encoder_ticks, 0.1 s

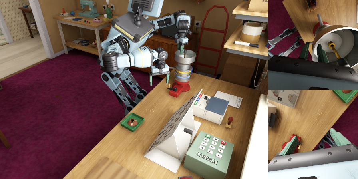R joints 144 68 -110 116 100 -90 99, 441 -351 972, -1 0 -100, -80 -60 1, 102. L joints 138 14 -91 90 109 -94 124, 476 11 1052, 0 0 -100, 73 -68 0, 26. Torso joints 387. Base. Camera 790 -1383 1687, -38 72 -58, 90 44 -3
3690,2824,800,3365,3191,1018,3178,102,3622,2202,1014,3069,3292,978,3454,26,387,0,0,2048

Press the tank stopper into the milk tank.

3690,2824,800,3365,3191,1018,3178,102,3640,2197,1033,3047,3309,950,3434,58,387,0,0,2048
